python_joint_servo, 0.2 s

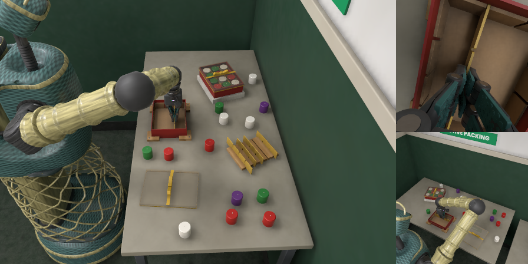R joints 124 13 59 115 -67 -59 -8, 576 104 40, 1 -1 -100, -100 -7 -1, 2. Torso joints 512. Base. Camera 698 -1057 1098, -1 71 -71, 100 2 1
arm.servo_j([2.156, 0.225, 1.029, 2.003, -1.161, -1.037, -0.132])
arm.gripper.move(0.002)
torso.move(0.512)
base.move(0.000, 0.000, 0.000)

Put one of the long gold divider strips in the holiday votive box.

arm.servo_j([2.156, 0.223, 1.029, 2.004, -1.161, -1.036, -0.130])
arm.gripper.move(0.016)
